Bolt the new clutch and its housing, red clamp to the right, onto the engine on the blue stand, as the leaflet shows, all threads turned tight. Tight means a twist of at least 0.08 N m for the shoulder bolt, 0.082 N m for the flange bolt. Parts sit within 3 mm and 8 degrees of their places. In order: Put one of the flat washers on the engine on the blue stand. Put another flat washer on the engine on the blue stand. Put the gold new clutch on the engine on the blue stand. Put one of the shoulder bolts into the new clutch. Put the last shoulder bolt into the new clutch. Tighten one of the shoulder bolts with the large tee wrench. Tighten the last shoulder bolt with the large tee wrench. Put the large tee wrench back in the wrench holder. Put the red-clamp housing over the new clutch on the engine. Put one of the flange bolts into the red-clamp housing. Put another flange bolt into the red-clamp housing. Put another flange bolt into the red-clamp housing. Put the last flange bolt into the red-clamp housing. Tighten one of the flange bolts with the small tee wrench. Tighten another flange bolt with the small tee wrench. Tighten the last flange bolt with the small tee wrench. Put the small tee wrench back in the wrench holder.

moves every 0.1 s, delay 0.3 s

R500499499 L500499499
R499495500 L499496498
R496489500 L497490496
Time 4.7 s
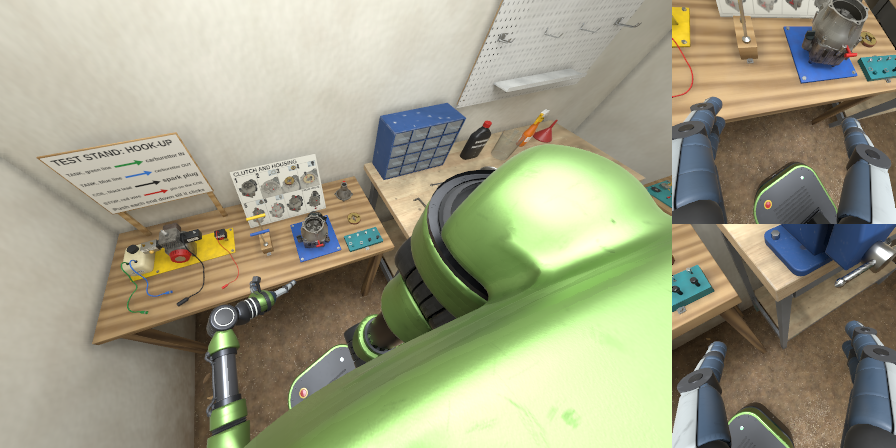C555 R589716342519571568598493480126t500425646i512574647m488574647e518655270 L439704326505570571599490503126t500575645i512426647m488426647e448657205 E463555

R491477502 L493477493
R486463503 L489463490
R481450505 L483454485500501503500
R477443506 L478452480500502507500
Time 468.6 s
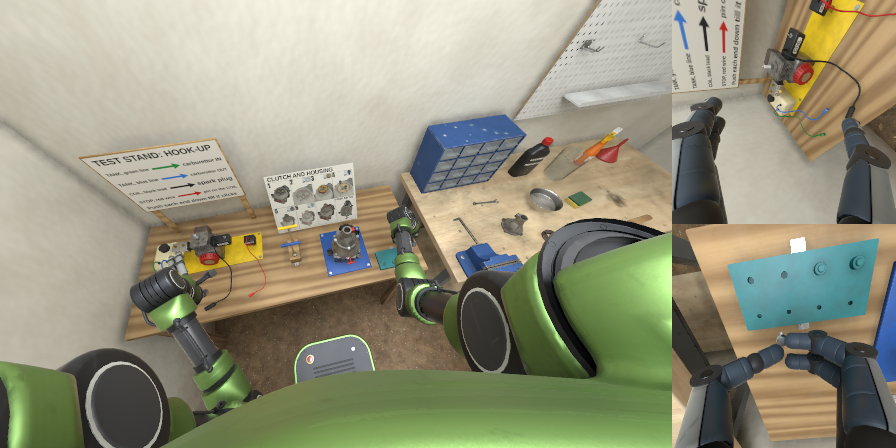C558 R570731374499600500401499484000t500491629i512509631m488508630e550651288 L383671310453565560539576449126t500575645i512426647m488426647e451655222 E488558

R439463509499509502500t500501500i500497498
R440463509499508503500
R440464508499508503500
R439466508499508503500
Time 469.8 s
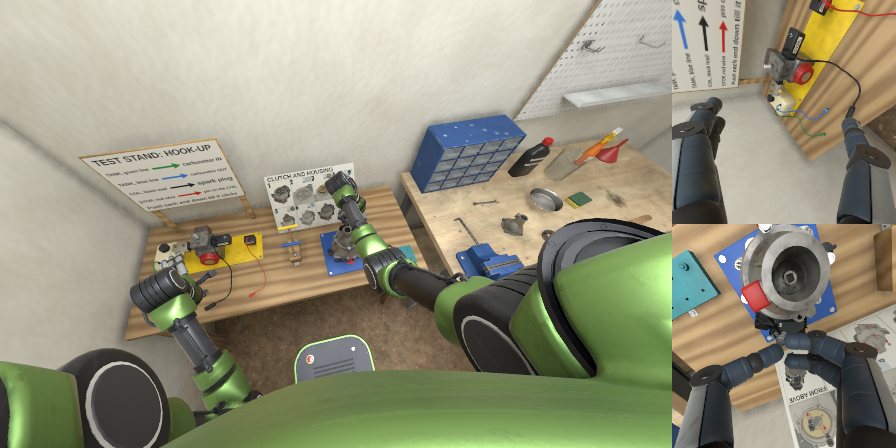C558 R512705382493600500401493512000t500491630i512509630m488508630e532642304 L383671310453565560539576449126t500575645i512426647m488426647e451655222 E488558

R501506494
hold
hold
hold
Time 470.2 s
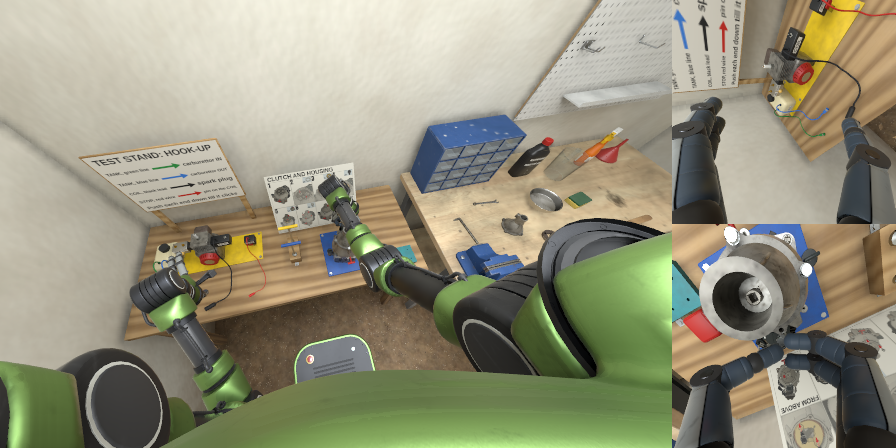C558 R507709381493600500401493514000t500491630i512509630m488508630e529641305 L383671310453565560539576449126t500575645i512426647m488426647e451655222 E488558

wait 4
R502499499
hold
hold
hold
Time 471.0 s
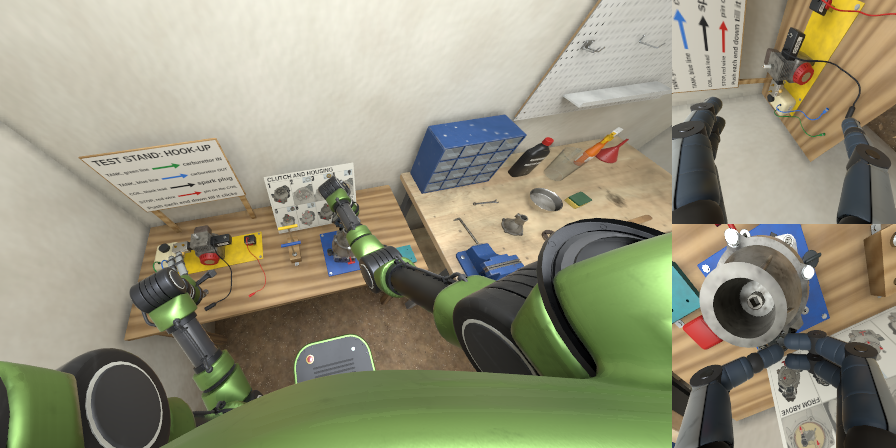C558 R507709380492600500401492514000t500491630i512509630m488508630e529641304 L383671310453565560539576449126t500575645i512426647m488426647e451655222 E488558

R500499500t500502498i500499499
R500497501
R499495504
R498493506
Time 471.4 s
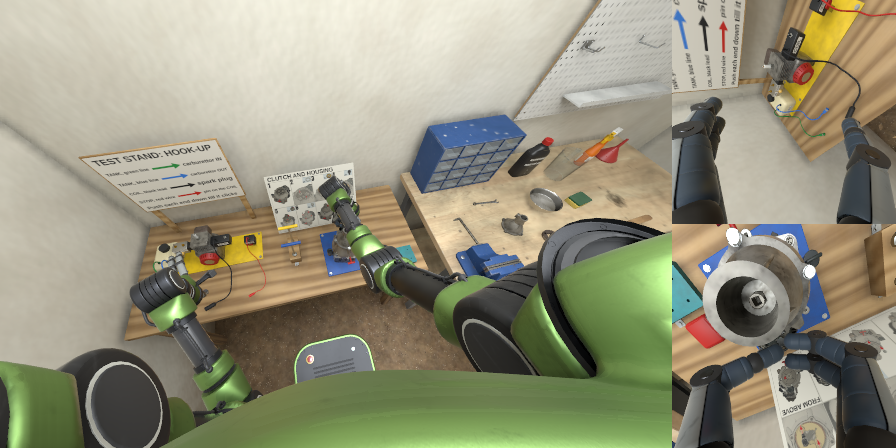C558 R508709380492600500401492514000t500491630i512509630m488508630e529641304 L383671310453565560539576449126t500575645i512426647m488426647e451655222 E488558

R498493506
R498494505
hold
hold
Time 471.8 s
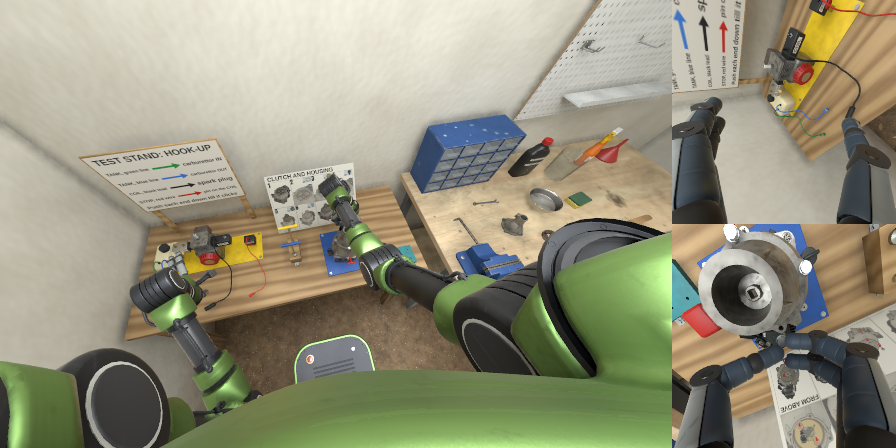C558 R507708382492600500401492514000t500491629i512509631m488508630e529640305 L383671310453565560539576449126t500575645i512426647m488426647e451655222 E488558

hold
R501499499
R502499500 B500501500
R503499500 B500502500
R504499500 B500504500
R506499500 B500505500
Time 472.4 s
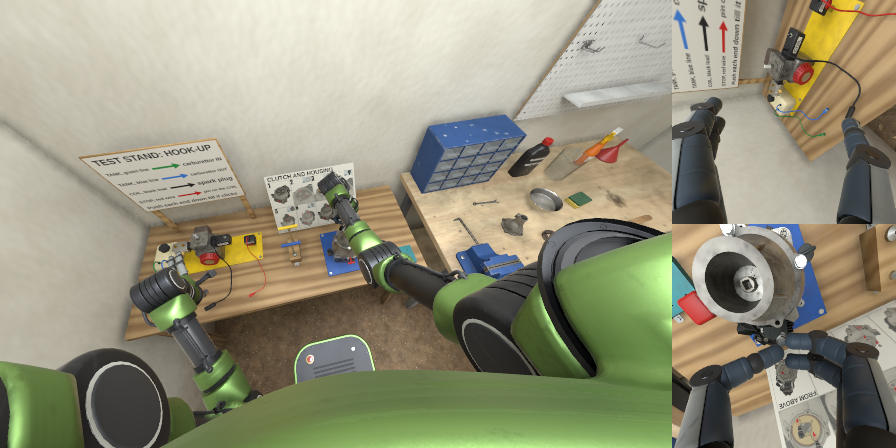C558 R507707383492600500401492514000t500492629i512510631m488508630e528639307 L383671310453565560539576449126t500575645i512426647m488426647e451655222 E488558

R508499500 B500507500
R510499501 B499508500
R511499502 B499510500
R512499502 B500511500
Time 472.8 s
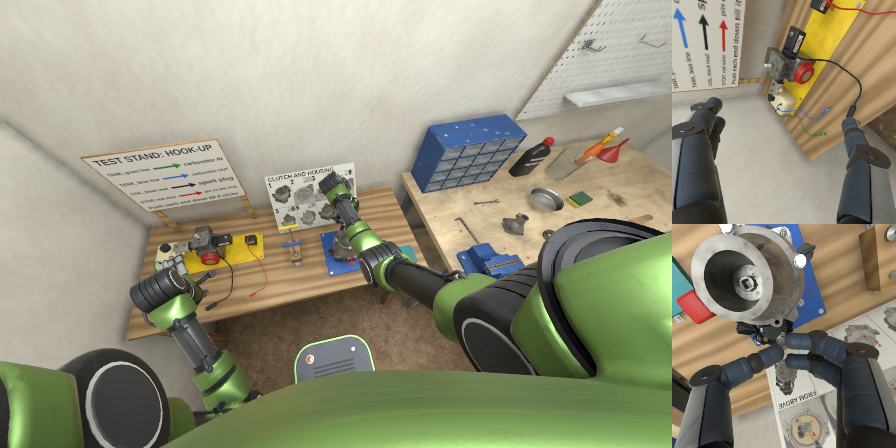C558 R508707383492600500401492514000t500492629i512510631m488508630e528639306 L383671310453565560539576449126t500575645i512426647m488426647e451655222 E488558

R514499502 B500512500
R516499503 B500513500
R517499504 B499514500
R518499504 B499514500
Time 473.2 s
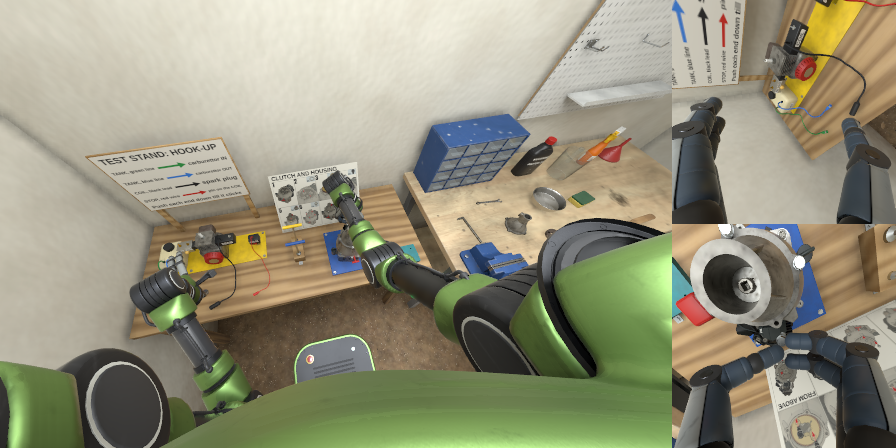C558 R512707384492600500401492514000t500492629i512510631m488508630e530640307 L383671310453565560539576449126t500575645i512426647m488426647e450655222 E488558

R519499503 B499515500
R520499503 B500516500
R520499503 B500517500
R520500504 B500517500
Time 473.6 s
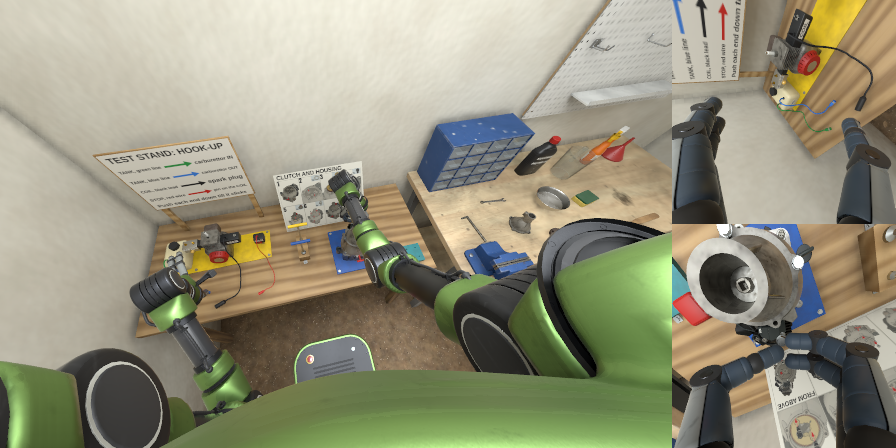C558 R517707385492600500401492514000t500492629i512510631m488508630e532640306 L383671310453565560539576449126t500575645i512426647m488426647e451655222 E488558

R520500504 B499517500
R521499504 B499517500
R522499504 B499517500
R521499504 B500516500
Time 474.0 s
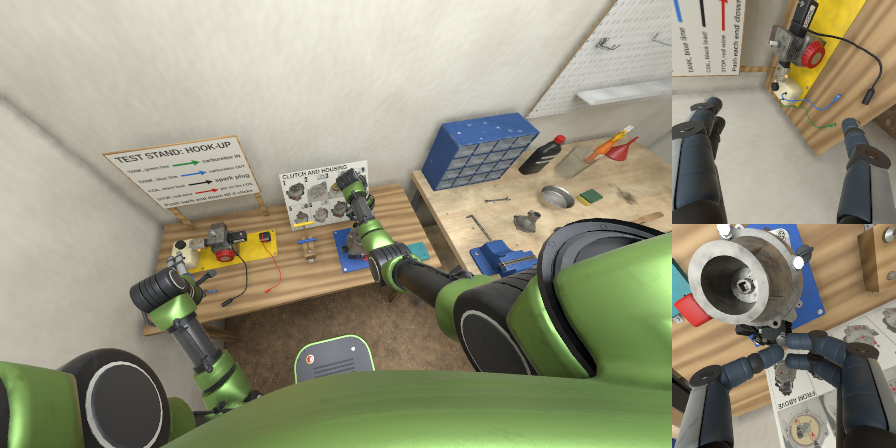C558 R523707387492600500401492514000t500492629i512510631m488508630e535640307 L383671310453565560539576449126t500575645i512426647m488426647e451655222 E488558

R520499504 B500516500
R519499504 B499515500
R519499504 B499515500
R518499503 B500514500
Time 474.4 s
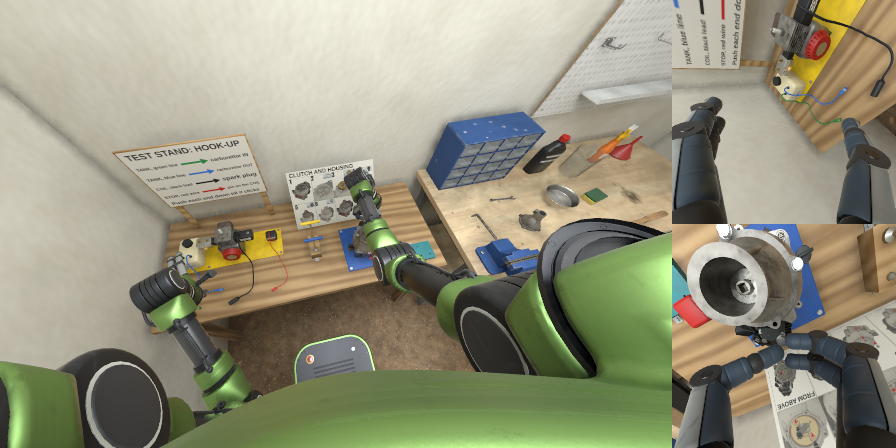C558 R531707389492600500401492514000t500492629i512510631m488508630e538641308 L383671310453565560539576449126t500575645i512426647m488426647e451655222 E488558

R517499503 B500513500
R516500503 B499512500
R514500503 B499511500
R513499502 B500510500
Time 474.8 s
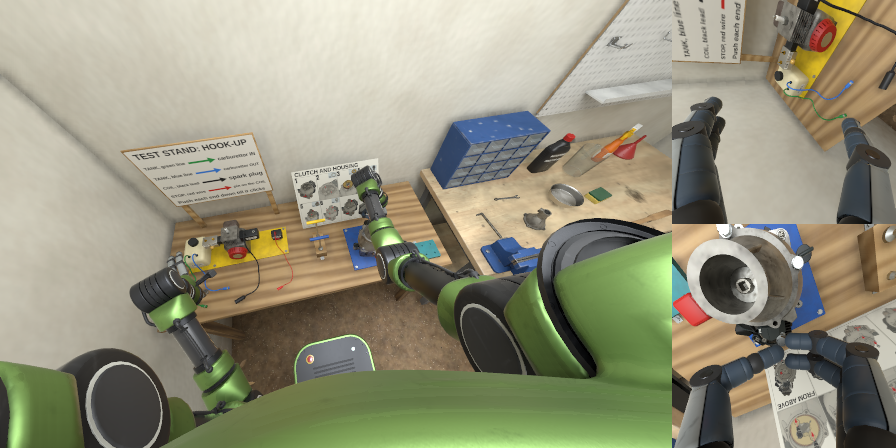C558 R537707391492600500401492514000t500492629i512510631m488508630e540640308 L383671310453565560539576449126t500575645i512426647m488426647e451655222 E488558

R511499501 B500508500
R510499501 B500507500
R508500501 B500505500
R506499500 B500504500
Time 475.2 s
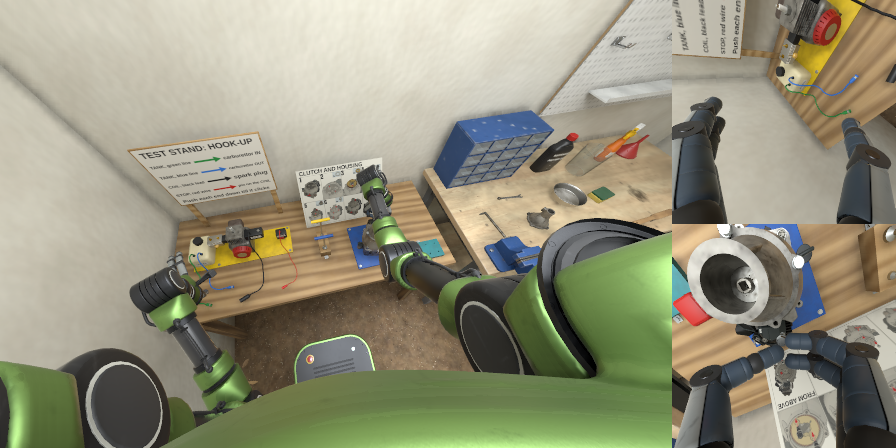C558 R542707392492600500401492514000t500492629i512510631m488508630e542640309 L383671310453565560539576449126t500575645i512426647m488426647e451655222 E488558

R504499500
hold
hold
hold
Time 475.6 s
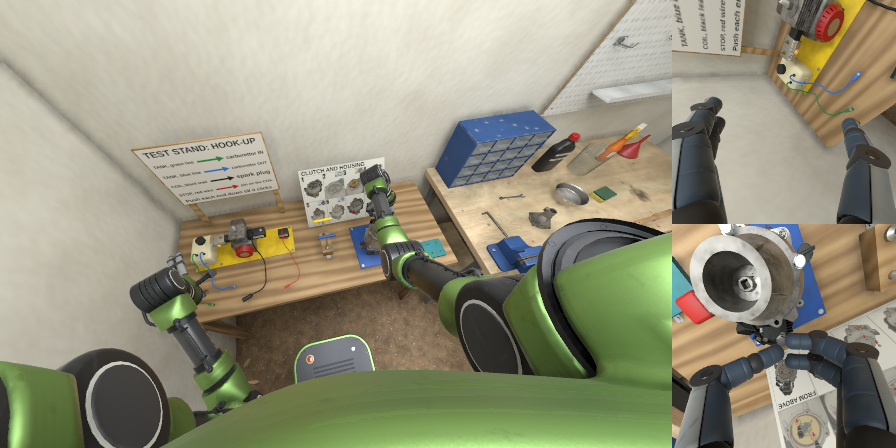C558 R544707392492600500401492514000t500492629i512510631m488508630e543640310 L383671310453565560539576449126t500575645i512426647m488426647e451655222 E488558

hold
hold
hold
R500500498500502499500
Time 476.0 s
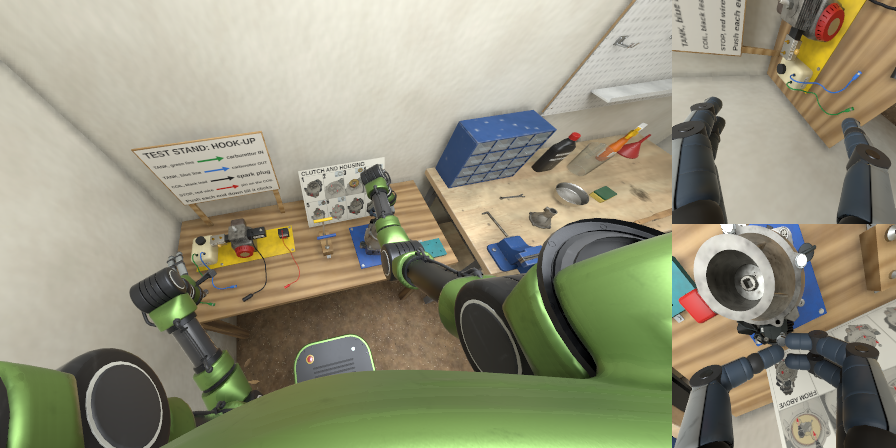C558 R545707393492600500401492514000t500492629i512510631m488508630e542640310 L383671310453565560539576449126t500575645i512426647m488426647e451655222 E488558

R500501497499504498500
R501503495498507495500
R501505493498510493500
R501506492498511493500
R500505493499509494500
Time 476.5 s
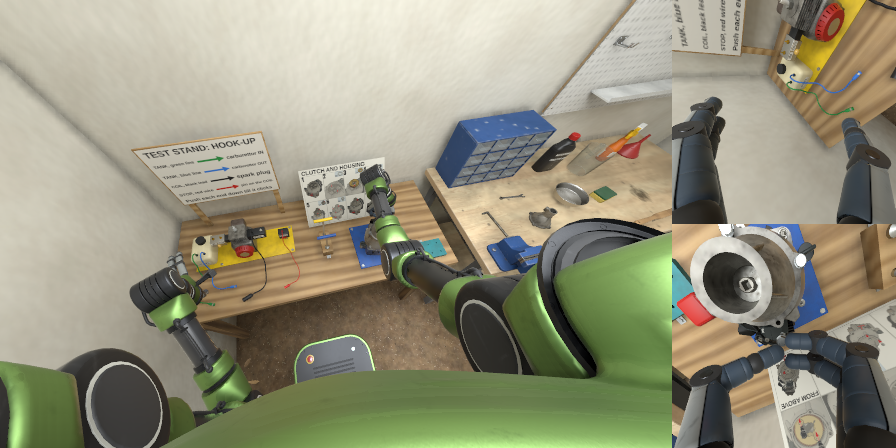C558 R545707392494600500402494517000t500492629i512510631m488508630e542640310 L383671310453565560539576449126t500575645i512426647m488426647e451655222 E488558

R500502496499506496500
hold
hold
hold
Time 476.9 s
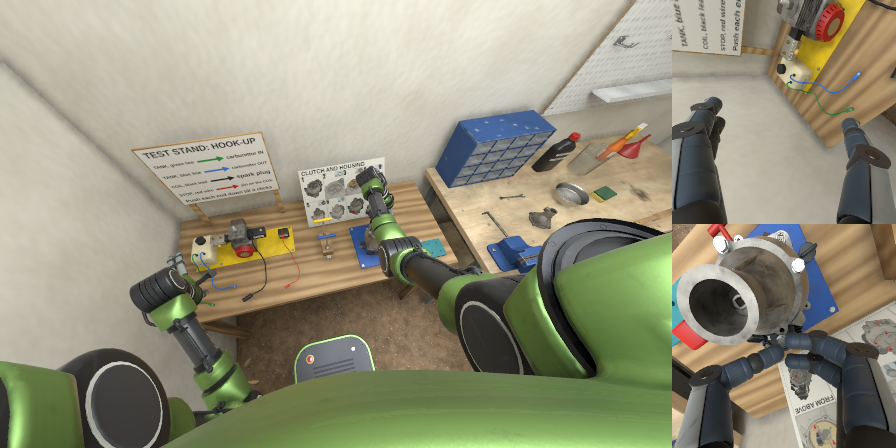C558 R545709390502600498404502528000t500492629i512510631m488508630e541638312 L383671310453565560539576449126t500575645i512426647m488426647e451655222 E488558

hold
R501501499498500502500
R501503499497500503500
R502504499497500503500
R501504499
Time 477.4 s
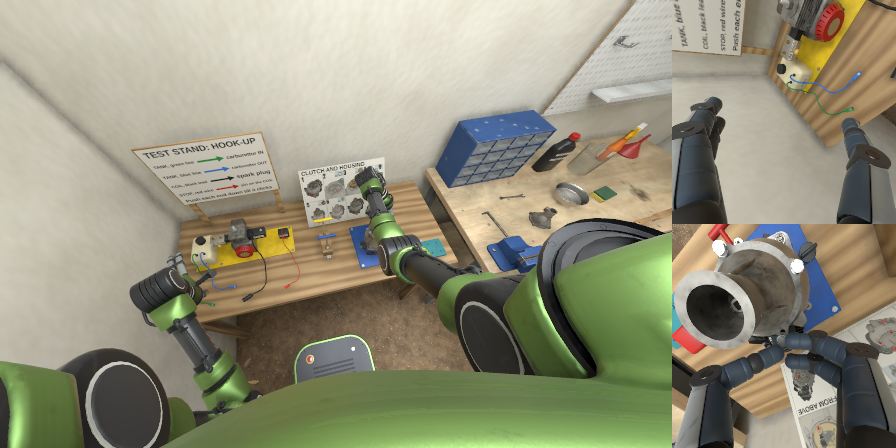C558 R545709390502600497404503529000t500492629i512510631m488508630e541637313 L383671310453565560539576449126t500575645i512426647m488426647e451655222 E488558

R500503499
R500503499
hold
R500501499
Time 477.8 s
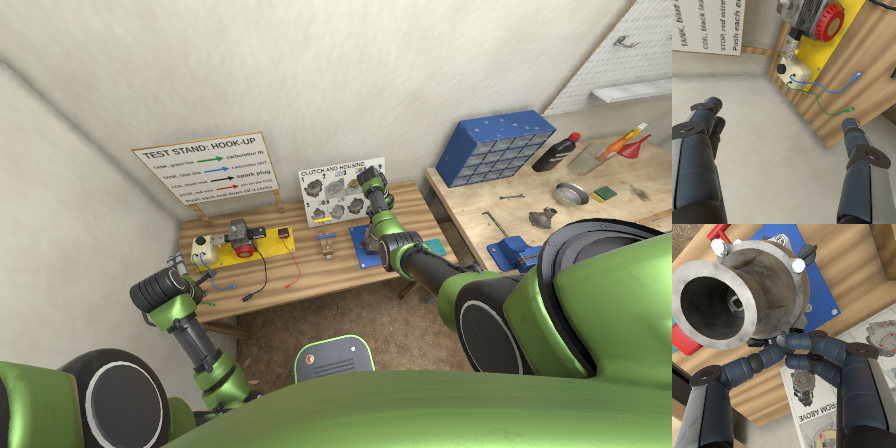C558 R545711390499600494404501529000t500492629i512510631m488508630e541636315 L383671310453565560539576449126t500575645i512426647m488426647e451655222 E488558

hold
hold
Rt500501500i500497499
hold
hold
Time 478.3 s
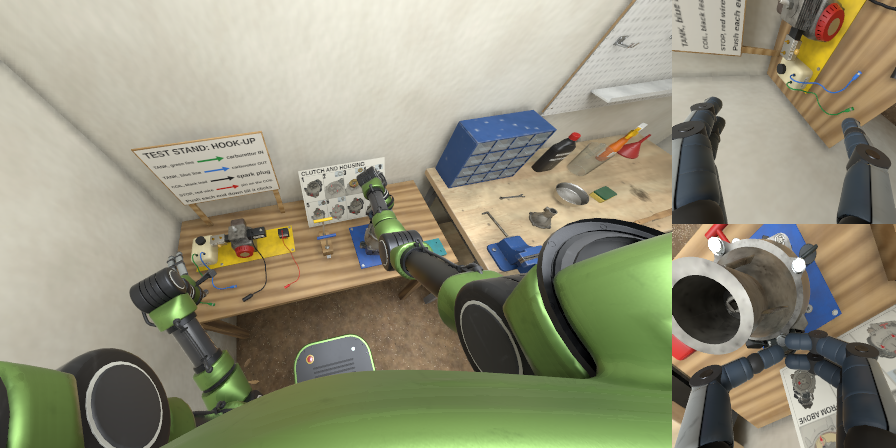C558 R545712390499600494404501529000t500492629i512510631m488508630e541636315 L383671310453565560539576449126t500575645i512426647m488426647e451655222 E488558

R500499498501500498500
R499499498502500496500
R499499498503500495500
R499499499503500495500
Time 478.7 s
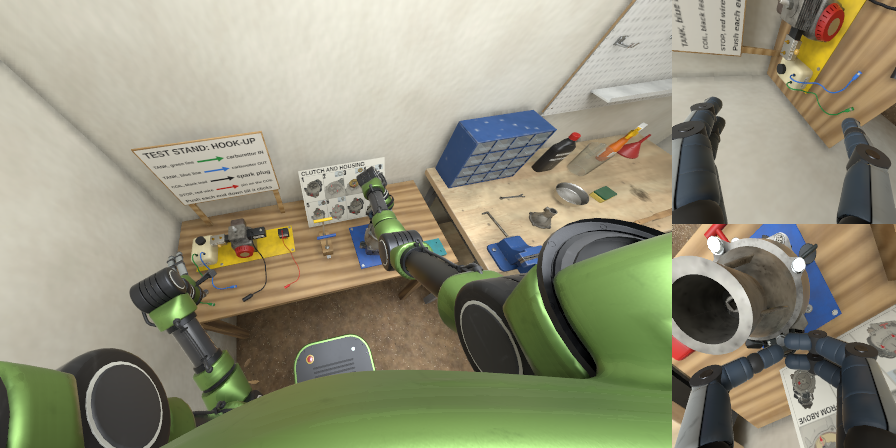C558 R545712390499600494404501529000t500491630i512509631m488508630e541636315 L383671310453565560539576449126t500575645i512426647m488426647e451655222 E488558

hold
hold
hold
hold
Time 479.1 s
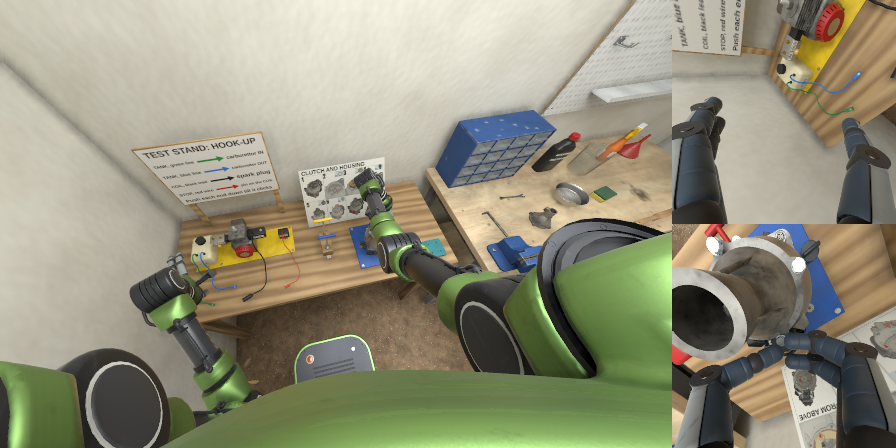C558 R545712390504600497405505529000t500491630i512509631m488508630e540637314 L383671310453565560539576449126t500575645i512426647m488426647e451655222 E488558

hold
R500501499
R500502499
R500503499
R500502499
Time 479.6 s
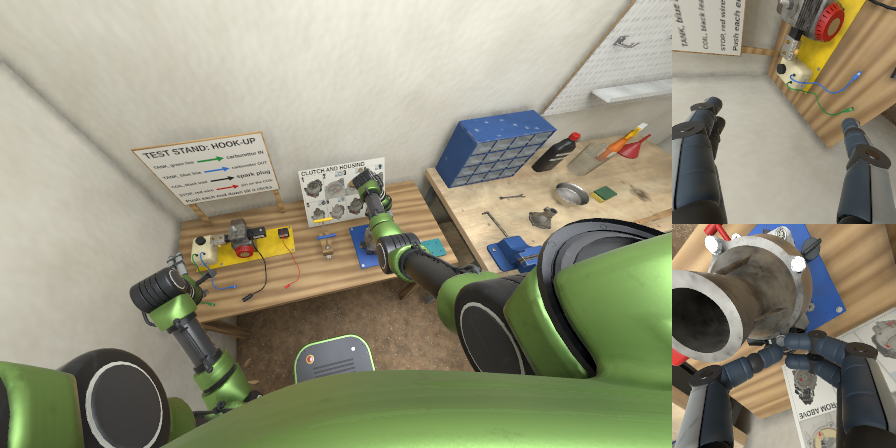C558 R545712390505600497405506529000t500491630i512509631m488508630e540637314 L383671310453565560539576449126t500575645i512426647m488426647e451655222 E488558

R500502498
hold
hold
R501501498
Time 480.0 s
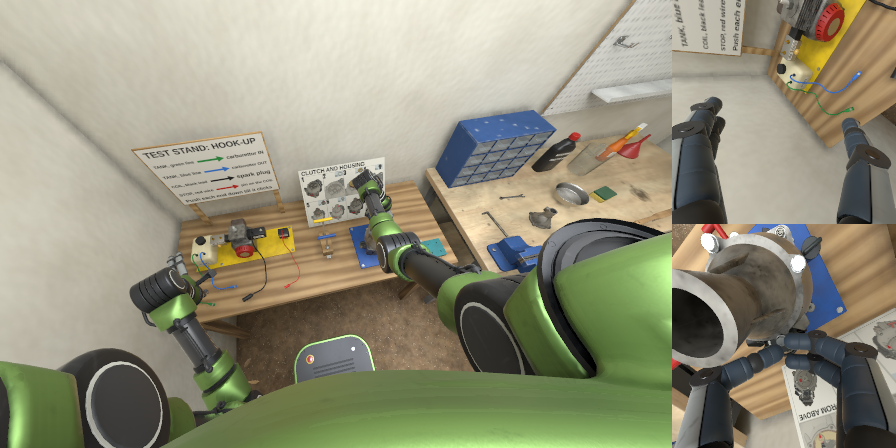C558 R545713390505600497405506529000t500491630i512509631m488508630e540636314 L383671310453565560539576449126t500575645i512426647m488426647e451655222 E488558

hold
R500502499
hold
hold
